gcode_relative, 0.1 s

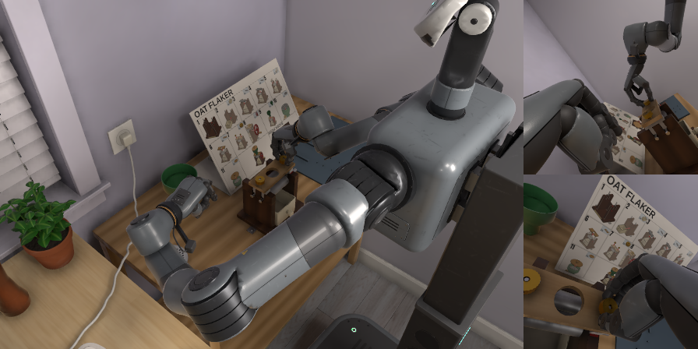R 463 -42 191, 0 -1 -100, 98 -21 0, 18, tips 16 30 123, 25 64 124, 6 65 124, -14 43 57. L 459 241 245, 16 -65 -74, -18 72 -67, 0, tips 23 -44 80, 24 -48 124, 6 -44 75, -13 -40 67. Base. Camera -179 725 1090, 50 -52 -69, -72 -69 0

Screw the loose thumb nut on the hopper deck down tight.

T1 G91 G1 X0.0 Y0.0 Z0.0 A0.0 B0.0 C0.0 S5.4
T1 M100 (thumb) -0.8 -7.2 2.1
T1 M100 (index) 0.0 3.1 0.1
T1 M100 (middle) 0.0 4.1 1.1
